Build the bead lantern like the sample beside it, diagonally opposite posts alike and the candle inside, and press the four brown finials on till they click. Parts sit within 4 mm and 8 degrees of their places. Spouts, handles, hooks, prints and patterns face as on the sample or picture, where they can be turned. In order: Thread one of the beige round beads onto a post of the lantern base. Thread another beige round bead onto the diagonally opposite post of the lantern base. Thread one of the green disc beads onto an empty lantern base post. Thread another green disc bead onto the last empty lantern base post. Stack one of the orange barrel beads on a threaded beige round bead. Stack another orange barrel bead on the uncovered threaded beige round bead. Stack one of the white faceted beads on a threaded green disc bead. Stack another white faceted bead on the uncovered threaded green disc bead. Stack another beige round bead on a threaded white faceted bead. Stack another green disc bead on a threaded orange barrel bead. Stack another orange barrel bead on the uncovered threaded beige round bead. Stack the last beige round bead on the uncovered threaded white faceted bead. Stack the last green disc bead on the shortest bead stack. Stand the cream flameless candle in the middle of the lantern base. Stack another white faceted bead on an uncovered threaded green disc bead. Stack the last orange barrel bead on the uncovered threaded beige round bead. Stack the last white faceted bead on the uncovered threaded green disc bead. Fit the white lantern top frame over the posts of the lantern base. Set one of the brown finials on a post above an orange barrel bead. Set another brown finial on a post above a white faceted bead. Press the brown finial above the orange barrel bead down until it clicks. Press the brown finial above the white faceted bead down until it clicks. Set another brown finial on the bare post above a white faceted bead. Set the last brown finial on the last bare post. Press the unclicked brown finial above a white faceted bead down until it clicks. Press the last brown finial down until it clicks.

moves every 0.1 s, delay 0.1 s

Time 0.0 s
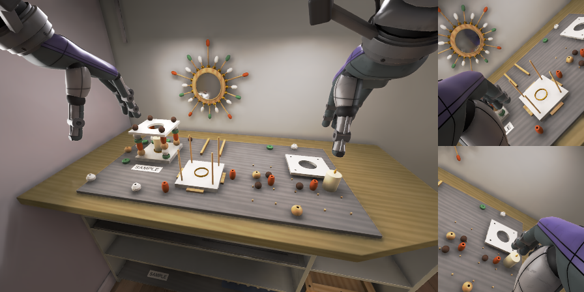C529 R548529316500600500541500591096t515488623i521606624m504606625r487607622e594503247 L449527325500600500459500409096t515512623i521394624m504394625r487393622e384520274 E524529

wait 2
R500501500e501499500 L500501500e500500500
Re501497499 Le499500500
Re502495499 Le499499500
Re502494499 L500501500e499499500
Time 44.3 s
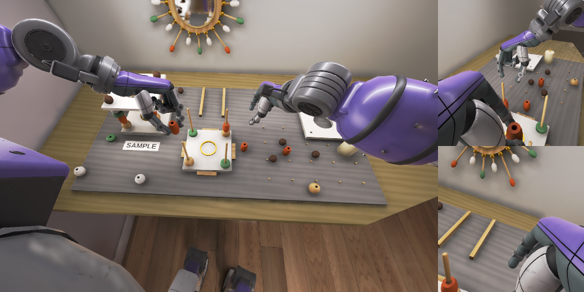C559 R529593337466594504512500599023t515520624i515574625m506543572r490541564e600548260 L474576310533586460423500436008t516470624i515440626m507456563r490458556e380515274 E520559

R545502524500509501500m500500502
R544505527500510501500
R543508527501510501500
R542509527501509502500
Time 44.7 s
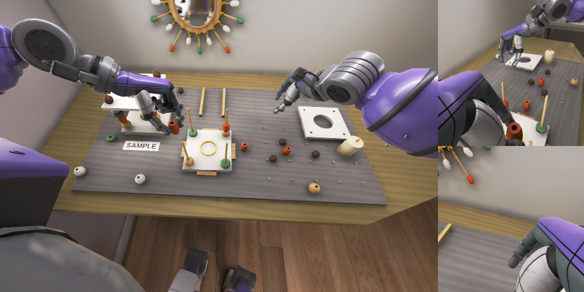C559 R548594348465593509525500597023t515520624i515574625m506543574r490540566e602547257 L474576310533586460423500436008t516470624i515440626m507456563r490458556e380515274 E520559

R542510528501509502500
R542511529501510501500
R540512529501510501500
R541512529501510501500
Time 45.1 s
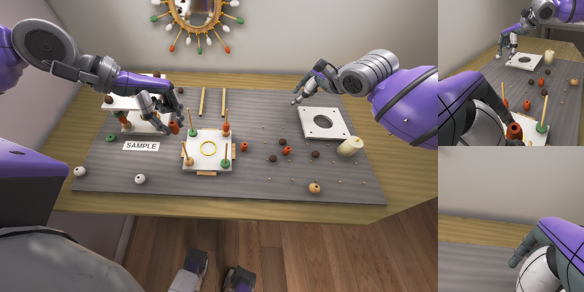C559 R566599360464592515538500592024t515520624i515574625m506543574r490540566e600548260 L474576310533586461423500436008t516470624i515440626m507456563r490458556e380515274 E520559

R540512528501509501500
R541511529501508501500
R539510528501506501500
R531509523501504500500
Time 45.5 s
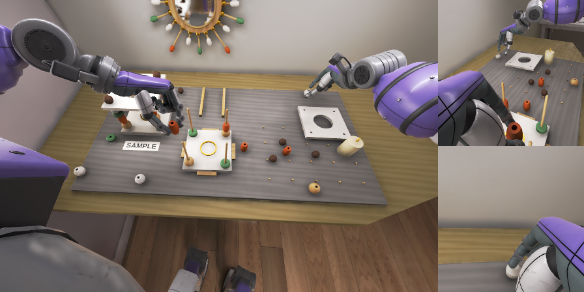C559 R583604372464591519548501588024t515520624i515574625m506543574r490540566e592548267 L474576310533586461423500436008t516470624i515440626m507456563r490458556e380515274 E520559

R522507517
R511503510500501499500
R504501504
hold
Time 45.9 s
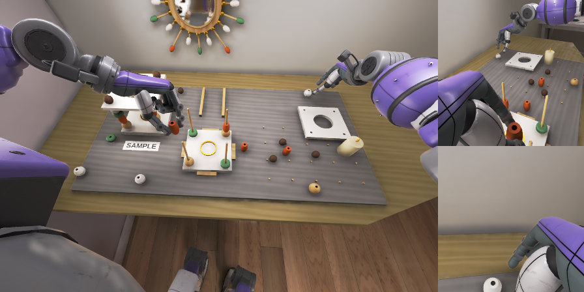C559 R589605377465591520550501587024t515520624i515574625m506543574r490540566e585548273 L474576310533586460423500436008t516470624i515440626m507456563r490458556e380515274 E520559

hold
R496507502 L505501495
R493514503 L509503489499500501500
R491518504 L510504488
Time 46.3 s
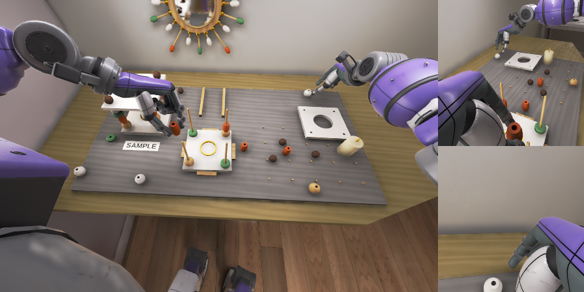C559 R588608378465591520550500587024t515520624i515574625m506543574r490540566e583549274 L476576308533586460423499436008t516470624i515440626m507456563r490458556e380516274 E520559

R493516504t500503500i500498500 L507504492499500501500
R493513504t500505500i500496500 L504504495
R496507503i500496500 L501504498
R498503501t500504500i500496500 L500506499
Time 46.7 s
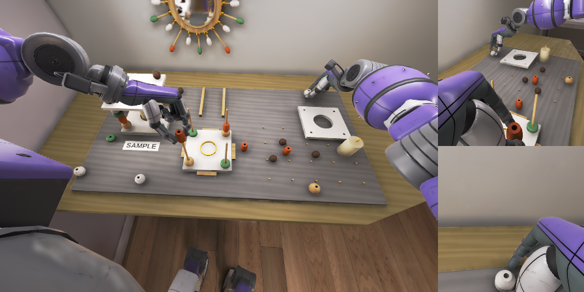C559 R586614379465591520550500587018t515524624i515571625m506543574r490540566e575550278 L478578306532586459423498436008t516470624i515440626m507456563r490458556e381518275 E520559

Rt500504500i500496500 L500508500
Rt500504500i500496500 L500512500
Rt500504500i500495500 L500518500
Rt500504500i500495500 L500529500
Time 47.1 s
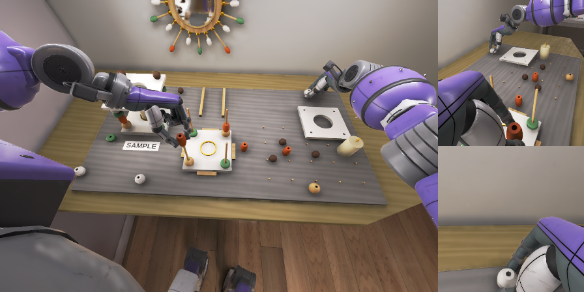C559 R585614379465591520550500587012t515528624i516567626m506543574r490540566e575550278 L478583306532585459423498436008t516470624i515440626m507456563r490458556e381521276 E520559

Rt500502499i500498499 L500539500
Rt500507498i500493498m500500498r500500499 L500538500
Rt501513496i502488496m500500497r500500497 L500533500t501489497i502512496m500499500r500499500
R500497500t501514496i502487496 L500522500t500496499i500504499
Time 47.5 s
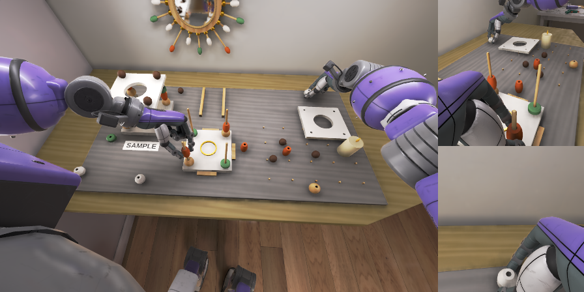C559 R585614379465592520550500587011t515529624i515566625m506543573r490540565e575550278 L478599306532585459423498436008t516471624i515440626m507456563r490458556e382531278 E520559

R499493499501500500500i502487496m500500497r500500497 L500512500t500501500i500499500m500501500r500501500
R495486495m500500497r500500497 L500505500t500501500i500499500m500501500r500501500
R490482489500499500500m500500497 Lt500502500i500498500
R479479479500496500500m500500497r500500497 L499498501t500502500i499498500
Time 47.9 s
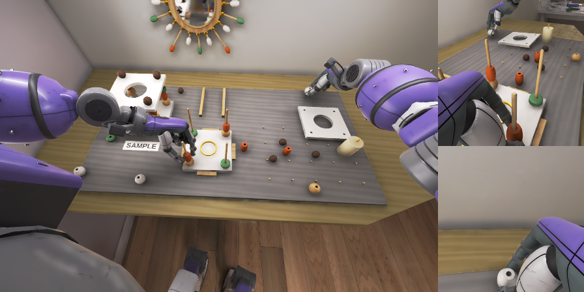C559 R583609377465592521550499587010t516529624i516565625m506543569r490540561e585549272 L478602306532585459423498436011t515473624i515438626m507456563r490458556e382533278 E520559

R470479470500493501500 L498495502i500499500
R466481466500491501500m500500497r500501497 L495488506500501501500t500506500i500492500m500500502r500501503
R464482465499489501500 L491480510501502501500t500508500i500490499m499500506r500501505
R463484465499488501500m500500497r500501498 L481474513502506500500t500506500r500501505
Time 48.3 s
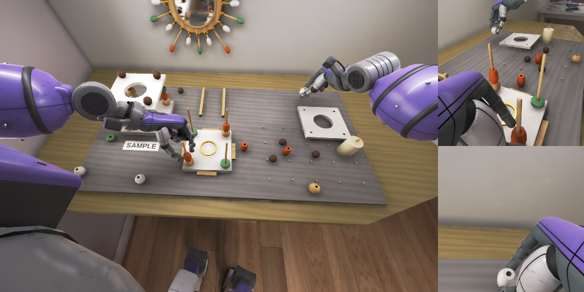C559 R570600364463591517539499592010t516529624i516565625m506543566r490541558e599547261 L476597308531586459423497437019t515478624i515431626m507456565r490459558e382529278 E520559

R463485465499488501500 L472472514502511500500t500502500m499500506r500501506
R463485464499488500500m500501498r500501499 L462477511503515500500m500500506r500501505
R464486465500488500500 L457487505504516500500m500500505r500500504
R463486466500489501500 L453496501504517500500m500500502
